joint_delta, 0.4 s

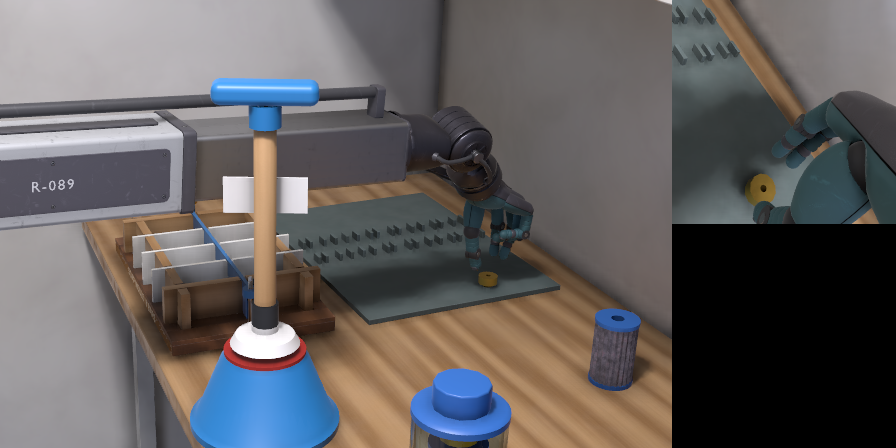R joints -10 86 262 14 -52 -24, 869 200 56, 0 0 -100, 88 48 0, 40, tips 15 20 122, 24 75 123, 6 75 123, -9 31 78, -19 32 71. Torso joints 622. Base. Camera 180 -1125 683, 30 88 -37, 95 -32 2

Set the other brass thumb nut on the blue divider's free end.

R502481505506514492498t500500500i500499500m500500500r500500500l500500500
